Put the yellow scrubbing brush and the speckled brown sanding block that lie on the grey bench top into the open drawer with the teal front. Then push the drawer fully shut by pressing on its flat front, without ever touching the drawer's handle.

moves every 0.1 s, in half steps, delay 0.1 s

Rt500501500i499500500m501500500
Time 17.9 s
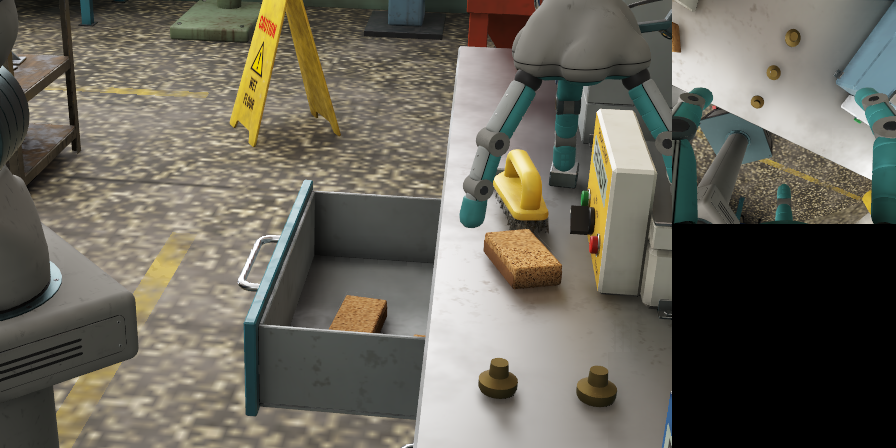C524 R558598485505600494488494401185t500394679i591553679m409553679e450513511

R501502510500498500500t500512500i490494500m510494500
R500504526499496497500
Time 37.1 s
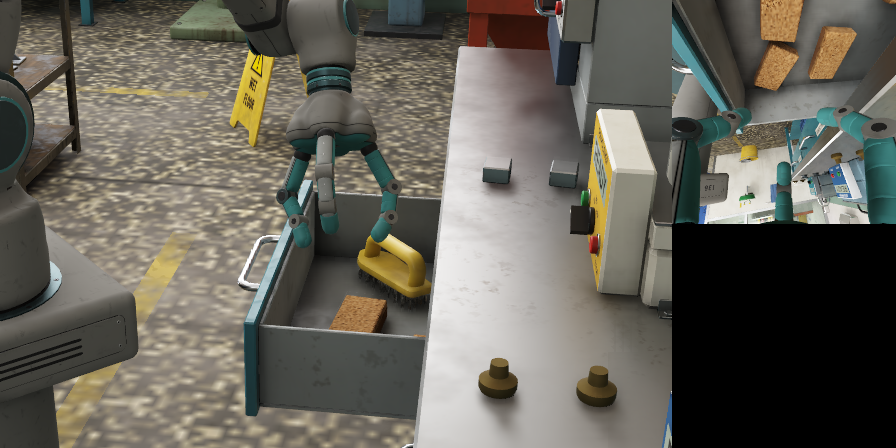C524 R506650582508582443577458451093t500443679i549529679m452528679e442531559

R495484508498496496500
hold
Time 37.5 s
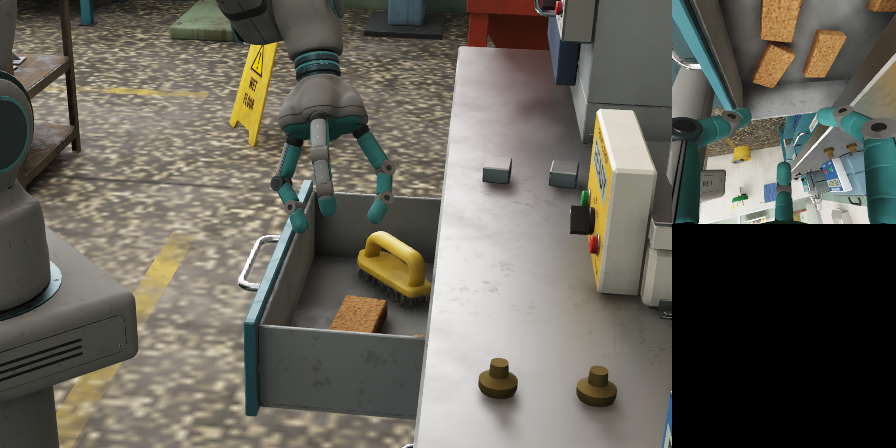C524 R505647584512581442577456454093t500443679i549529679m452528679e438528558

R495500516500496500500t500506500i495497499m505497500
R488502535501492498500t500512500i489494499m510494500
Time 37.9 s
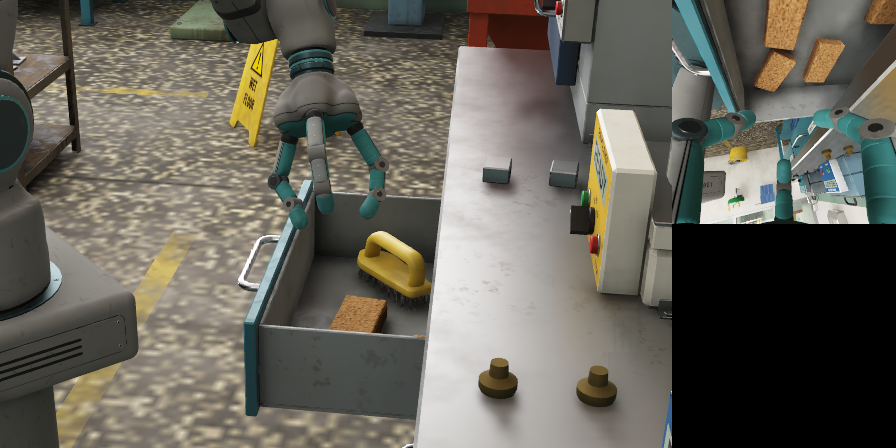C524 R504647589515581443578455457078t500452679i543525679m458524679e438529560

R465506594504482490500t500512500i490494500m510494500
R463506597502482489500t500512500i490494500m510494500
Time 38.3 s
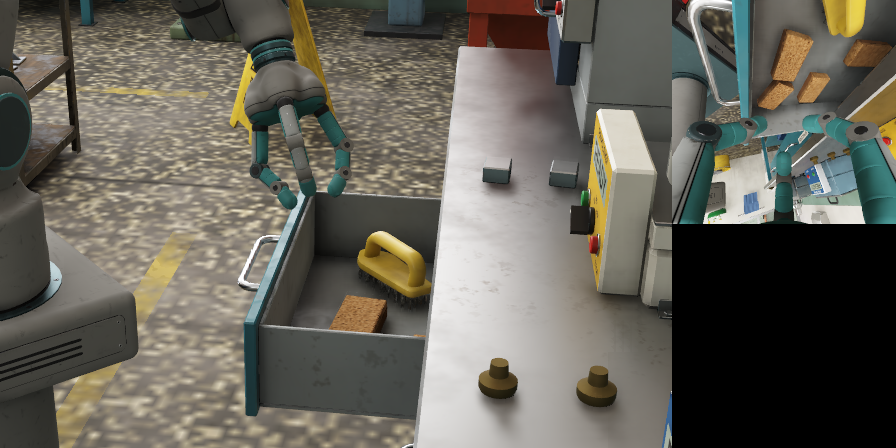C524 R496649610529580447580450467050t500467679i531518679m470517679e432533567

R464506600505480489500t500512500i490494500m510494500
R462510599505480489500t500512500i490494500m510494500
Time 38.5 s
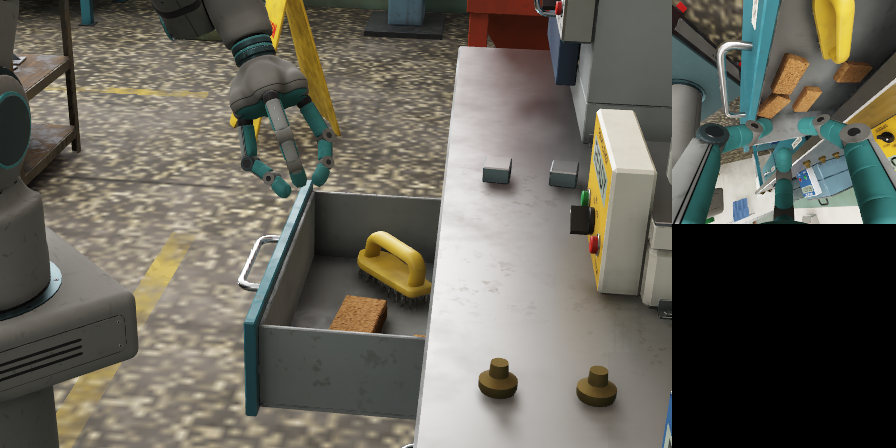C524 R492649621536579450580447473036t500475679i525515679m476514679e429536572

R465514598504480490500t500511500i489494500m511494500
R464520595504480490500t500506500i491494500m505497500
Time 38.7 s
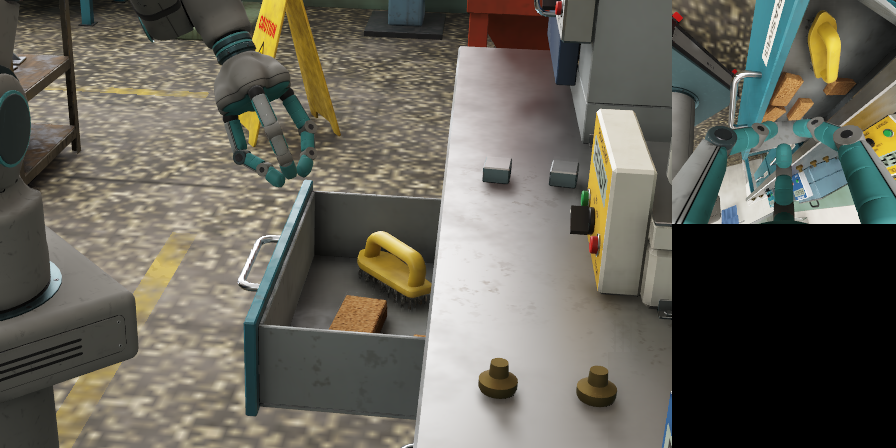C524 R488650632542578454580444478022t500482679i519511679m482510679e425539576

R465530594505480489500t500504500i495497500m505497500
R467540590505480489500t500503499i497498498m503498498
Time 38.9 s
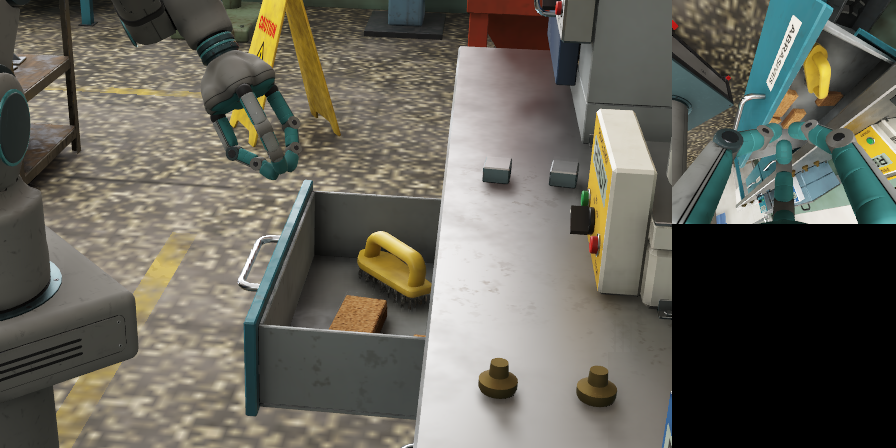C524 R484653643549577458579441483011t500486679i513508680m486508679e422544581

R470558578505480492500t500506497i494496496m508495496
R477574563505480492500t500499500i499499500m502499500
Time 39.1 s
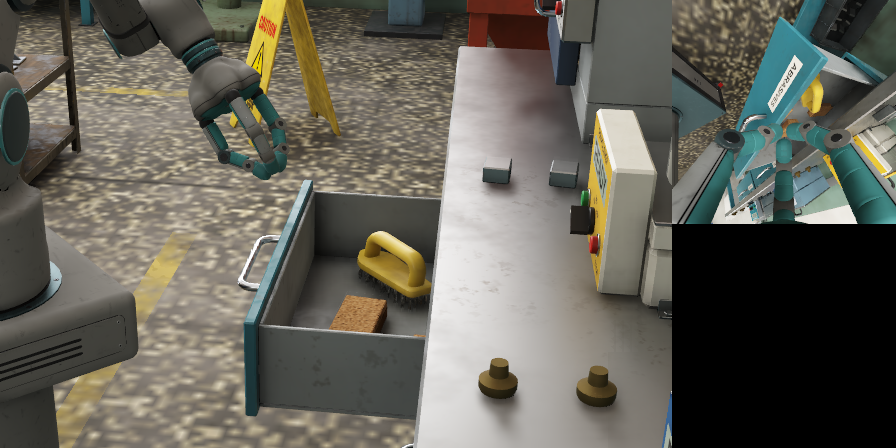C524 R481658653555575463577438488007t500488679i512507678m488507678e419551586

R487592536504482490500t500498501
R495602516504484490500
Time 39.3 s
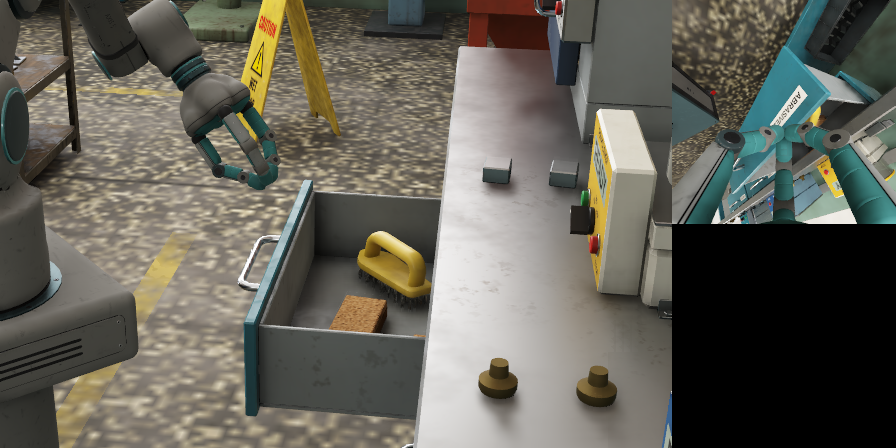C524 R478666659559574468576435493004t500489678i510506678m490506678e417558590

R511606502503488495500
R523598498
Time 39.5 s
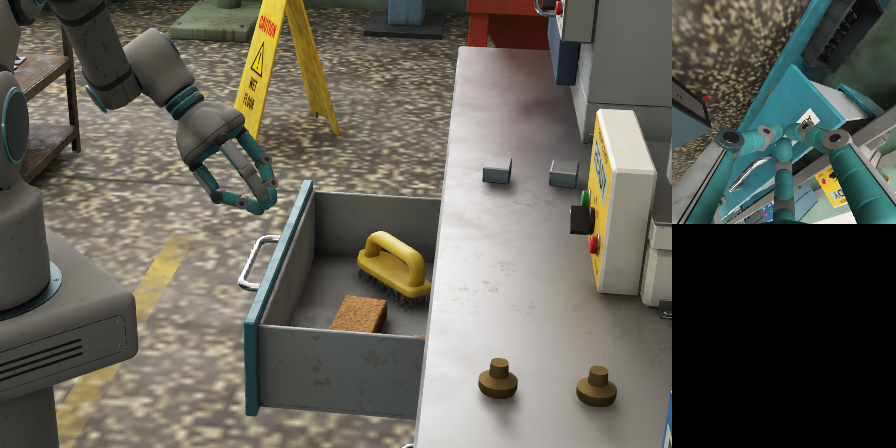C524 R478678660563572471574433496006t500487679i511506679m489506679e416564593

R538570493
R547536489
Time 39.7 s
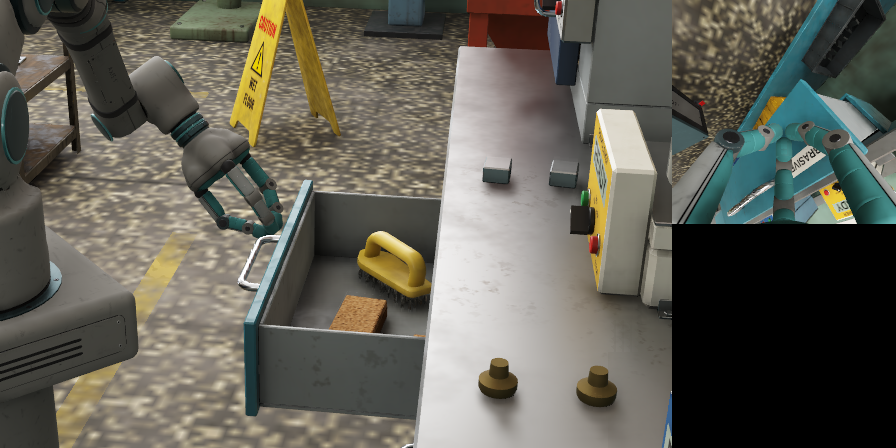C524 R481688660564572472574433497006t500487679i511506679m489506679e417571594

R545512493
R538504493
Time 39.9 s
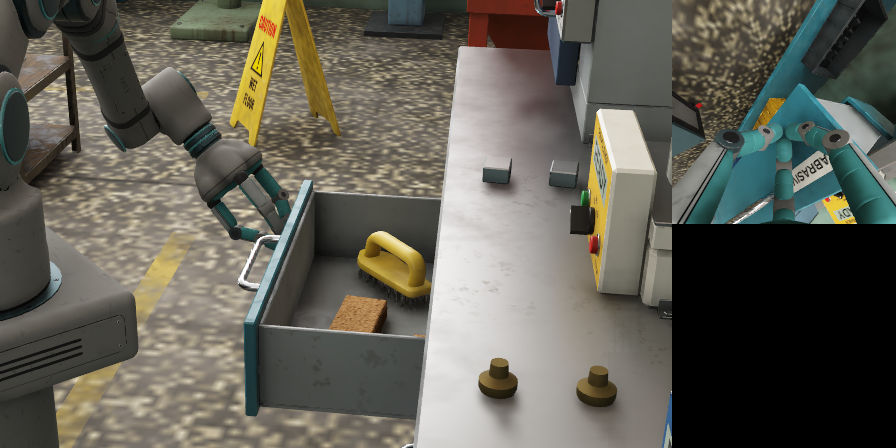C524 R486690659564572472574433497006t500487679i511506679m489506679e420574595

R539500494
R550500491i501503501
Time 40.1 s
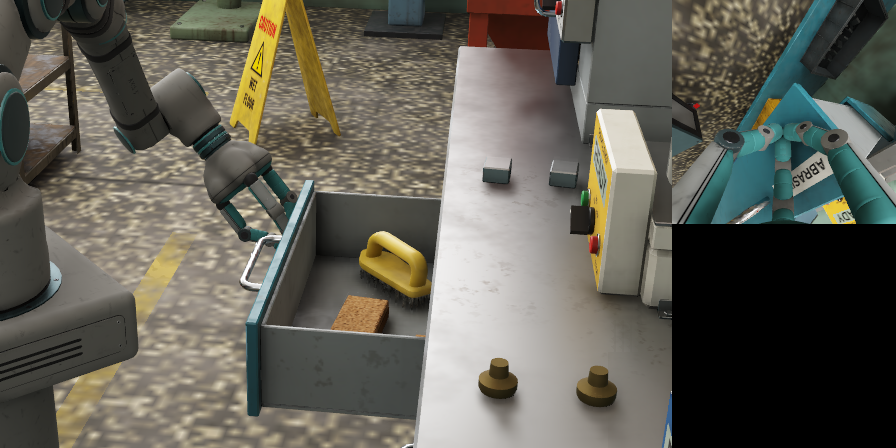C524 R490691659564572472574433497004t500487679i510503678m489504678e421575595

R562500487i502505502m500503501
R570500487i502505502
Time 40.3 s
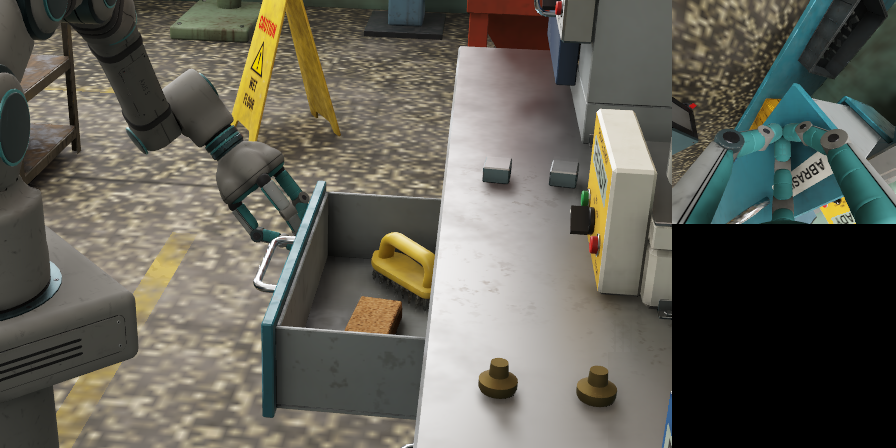C524 R497691658564572473574433497004t500487679i510503677m489504678e426575594

R575500486i502506503m500504501
R579500486i502506503m499504501
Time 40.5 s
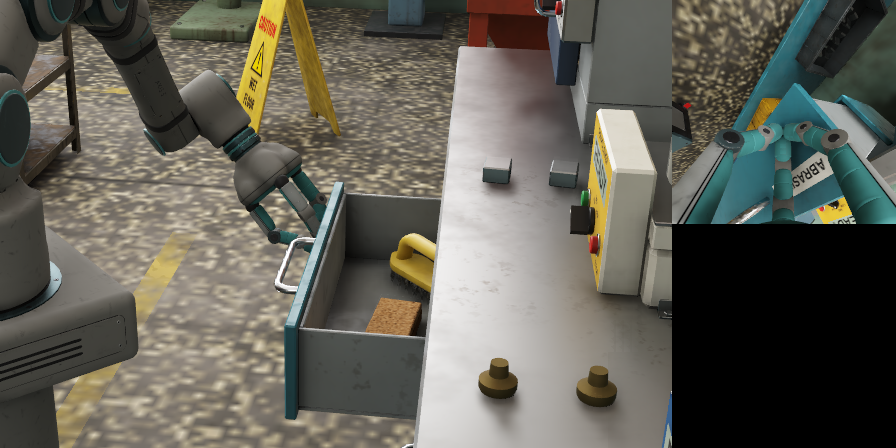C524 R503691657563572473574433497004t500487679i510504678m490505678e428575594

R579500486i502506503
R579500486i503507502m499504501
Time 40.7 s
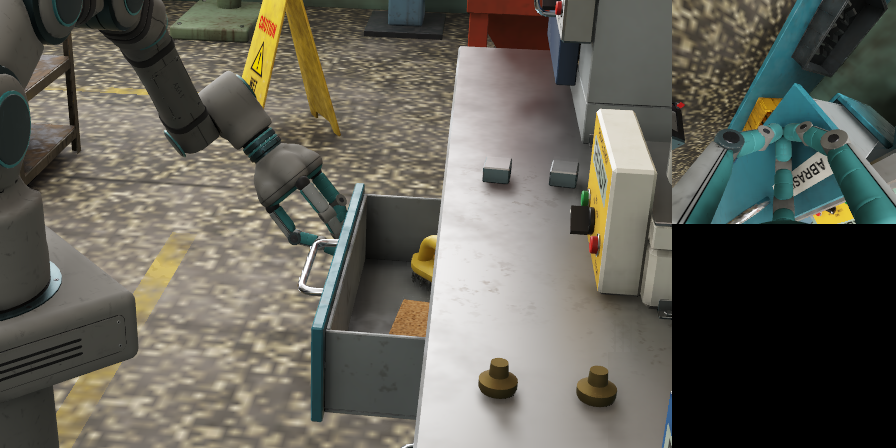C524 R511691656563572473575433497004t500487679i510504678m490506679e432576593

R579500486
R581500487i503506502
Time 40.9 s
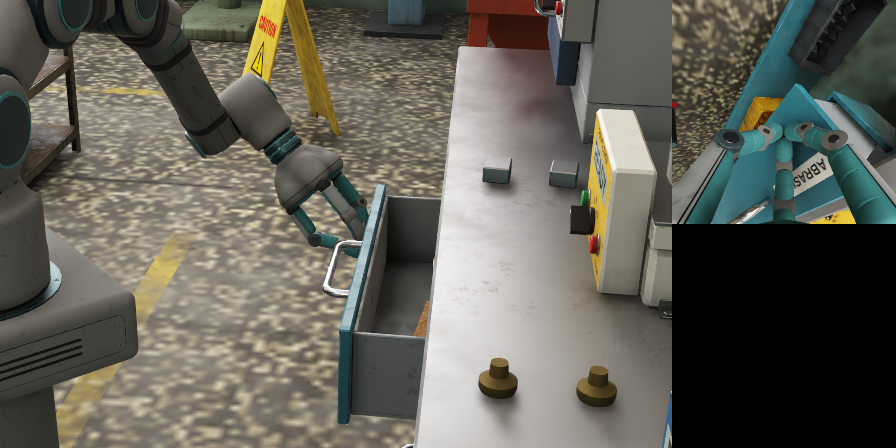C524 R519691654563572472575433497005t500487679i510505678m489507679e436578593

R579498486
R578498488m499502501
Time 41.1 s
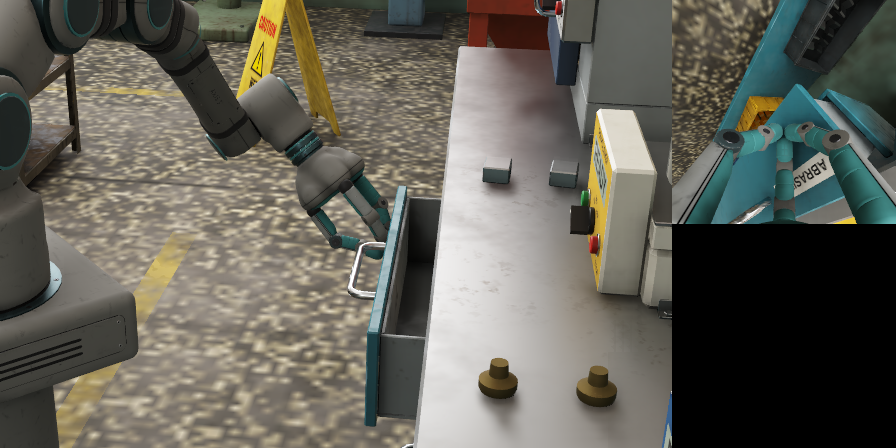C524 R528691653563572472575433497006t500487679i510506678m489507679e440580592

R576498488
R568498489i503506503m499501501
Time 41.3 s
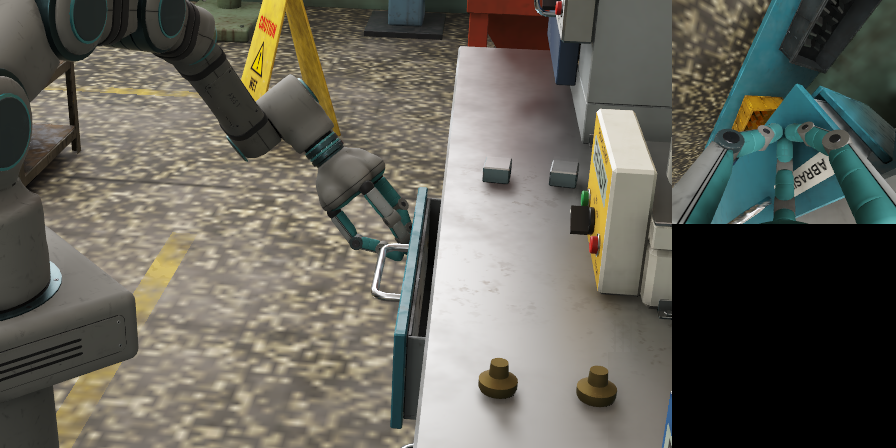C524 R536691652563572472575434497006t500487679i510506678m489508679e444582592

R557498491
R547498492i504505502
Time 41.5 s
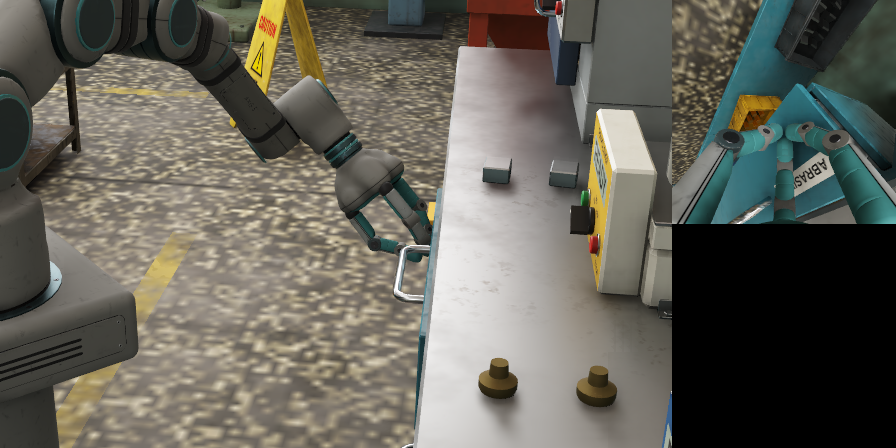C524 R542691651563572472575434497007t500487679i511507679m489508679e448585591

R536498494m500499500
R525498497
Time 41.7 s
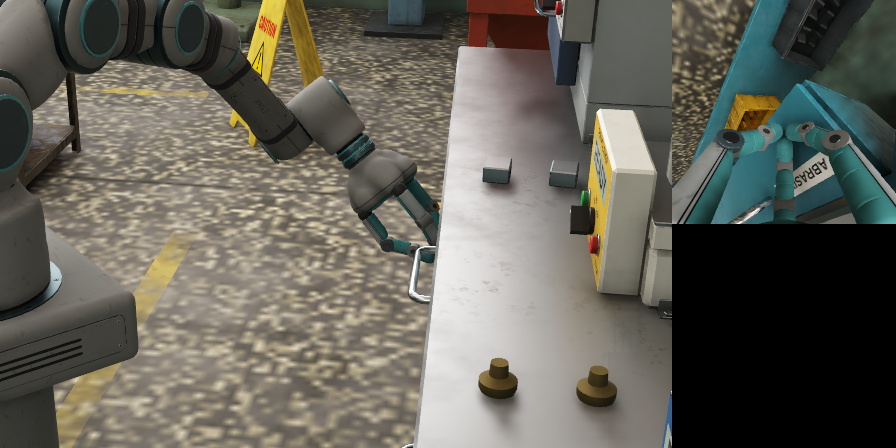C524 R547691650563572472575433497007t500487679i511507679m489508680e450587590

R514498500
R504502498i501501501
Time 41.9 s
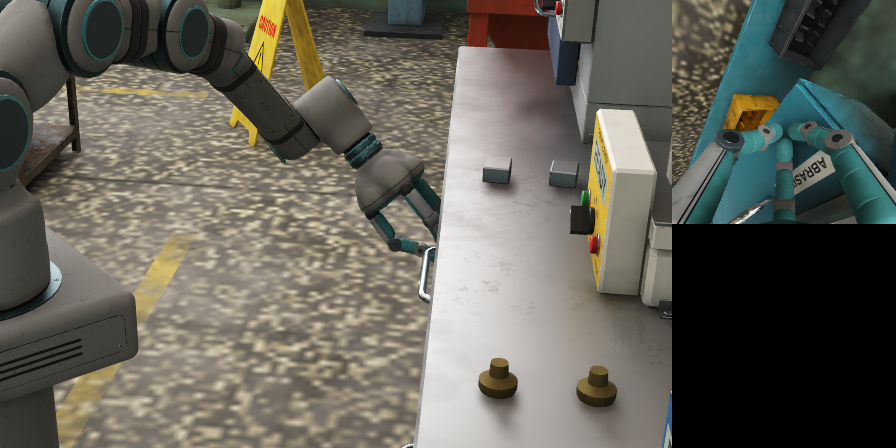C524 R549690650564572473574433497008t500487679i512508679m489507680e451588590

R502502497m500499499
hold
R497502498t500494499i506505501m495502499
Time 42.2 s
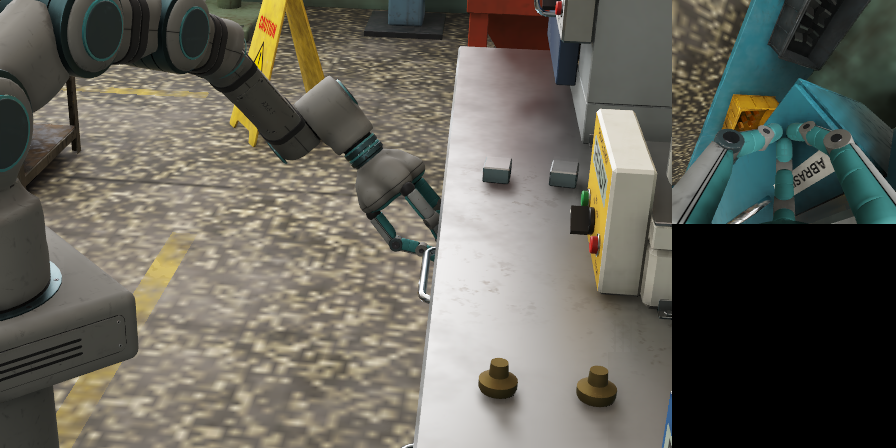C524 R549690650564572473574433497007t500487679i512507679m489507679e451588590

R477502500t500482499i519512500m485509500
R454500506t500477500i532520499m475515501
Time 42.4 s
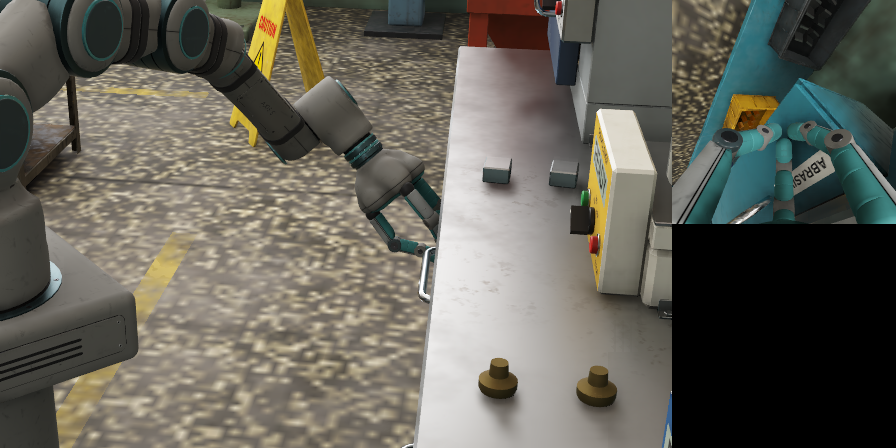C524 R548691650564572473574433497013t500484679i514510679m487507678e451588590

R431492516t500468501i532518499m469518501
R420484523t500466500i531516499m466519500
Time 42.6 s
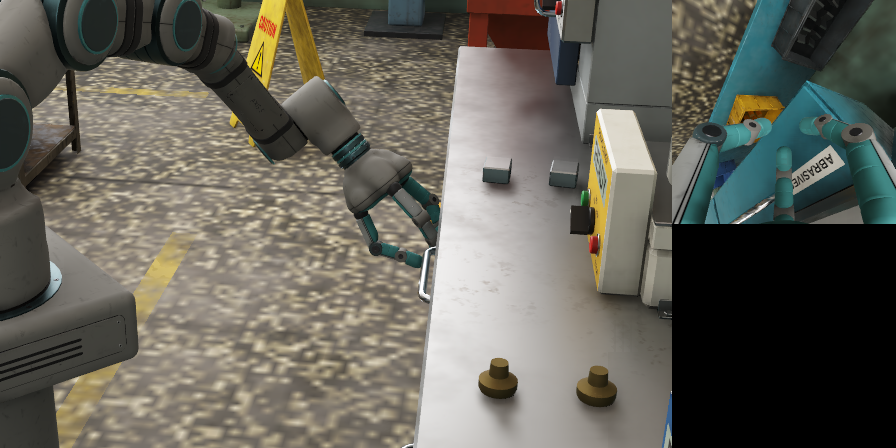C524 R542690651564572473574433497051t500467679i534521679m471517679e449586590

R418478529t500462500i529515500m466520500
R421474533t500462499i530517500m466520499
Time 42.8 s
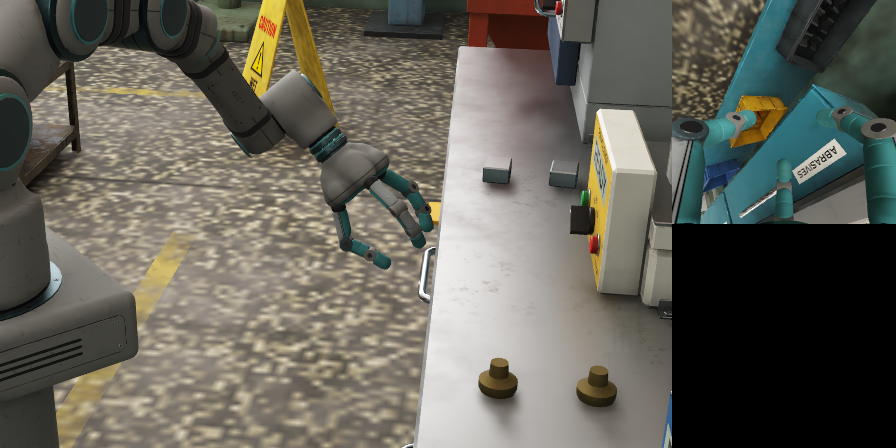C524 R533688654564572473574433497096t500444679i552530679m451528679e445582591

R429468534t500460499i529517500m466520499
R439470530t500469500i522512501m477513500
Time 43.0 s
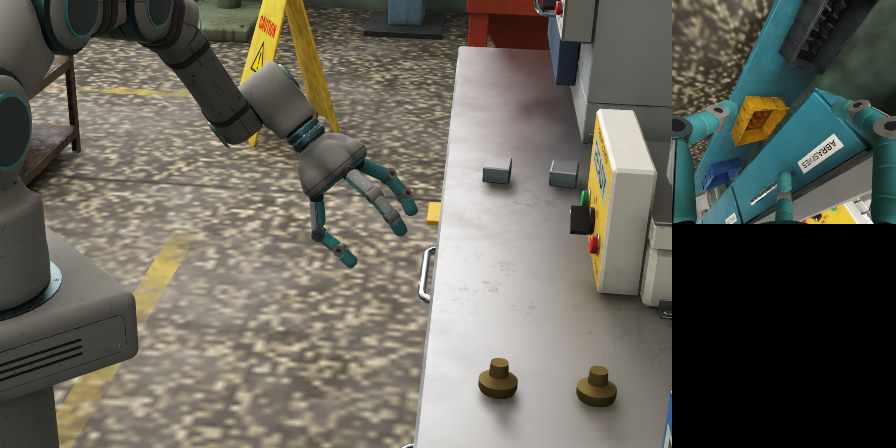C524 R525685658564572473574433497144t500419679i571541680m429541680e440580593

R456476525t500486500i516509499m485509499
R472484515t500494500
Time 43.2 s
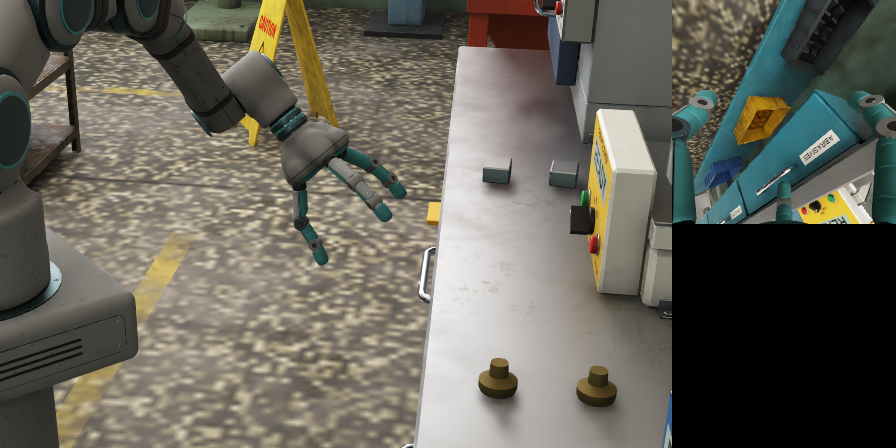C524 R518682661564572473574433497183t500397679i586550680m413551679e436578594

R486492508t500496499
Rt500497499m499500500
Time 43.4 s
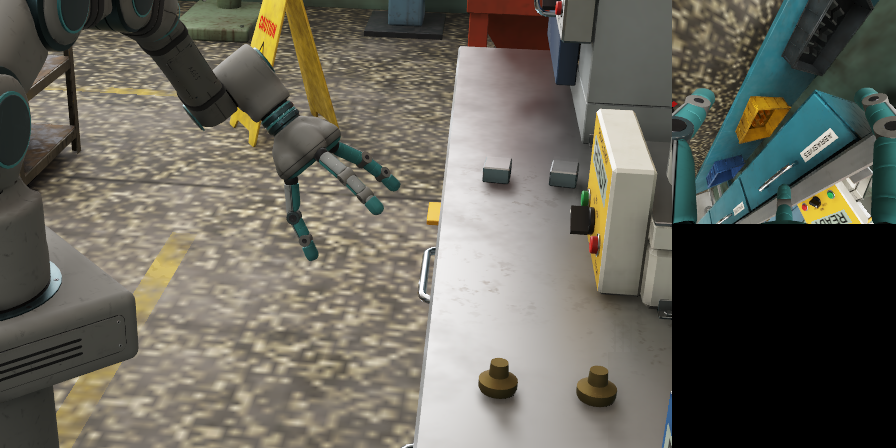C524 R516681662564572473574433497185t500395679i591552679m409553679e434577594

R500500500
Rt500501500
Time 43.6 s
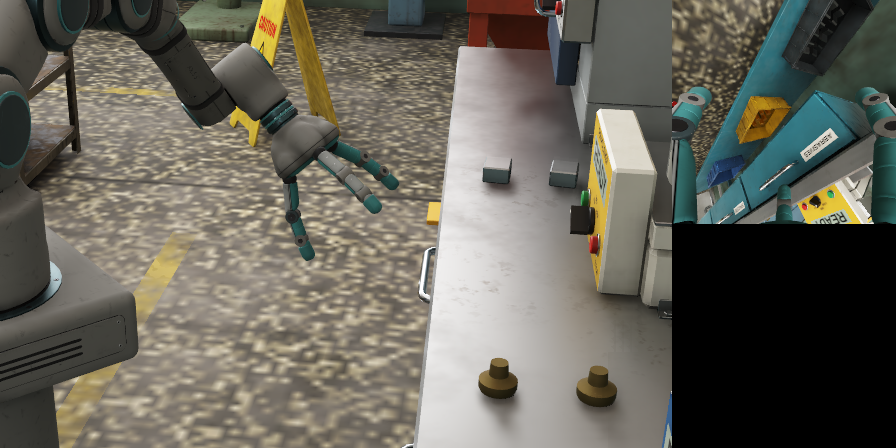C524 R516681662564572473574433497185t500393679i591553679m408553679e434577594

hold
hold
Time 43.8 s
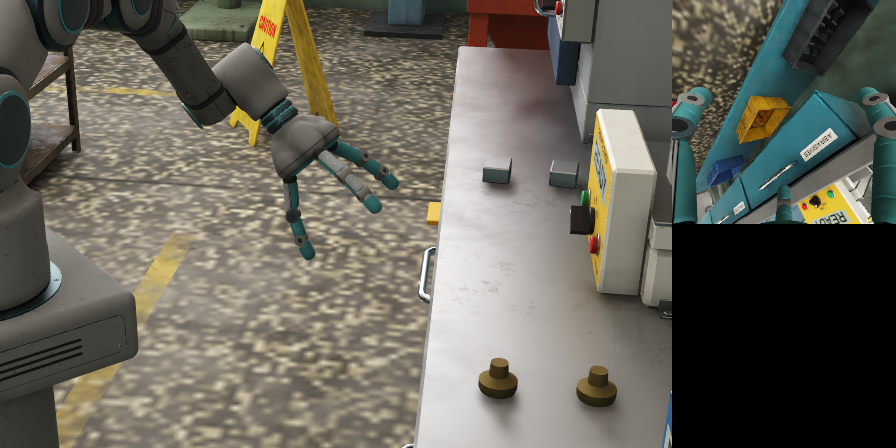C524 R516681662564572473574433497185t500394679i591553679m408553679e434577594

hold
hold
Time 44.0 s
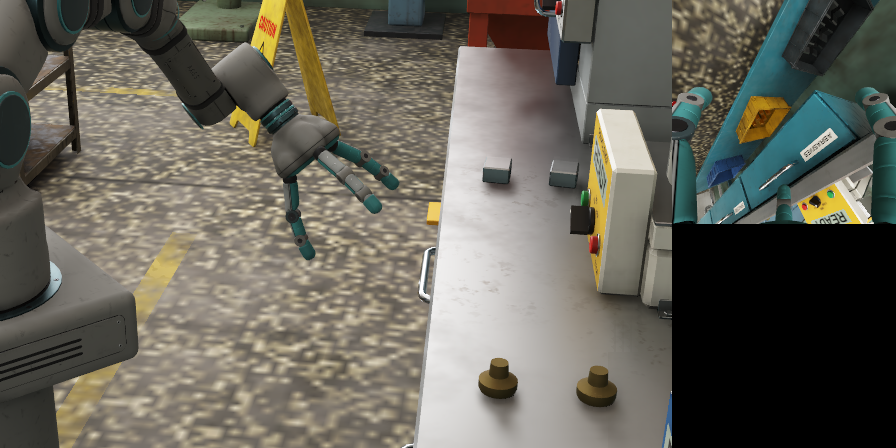C524 R516681662564572473574433497185t500394678i591553679m408553679e434577594

hold
hold
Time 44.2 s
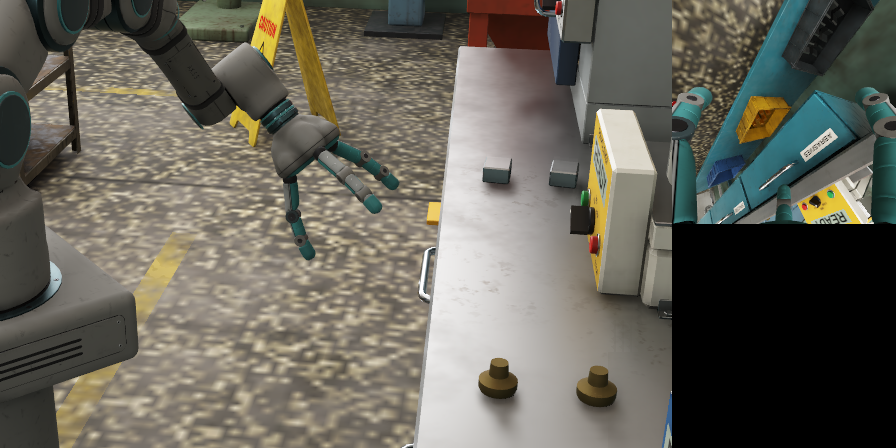C524 R516681662564572473574433497185t500394678i591553679m408553679e434577594

done
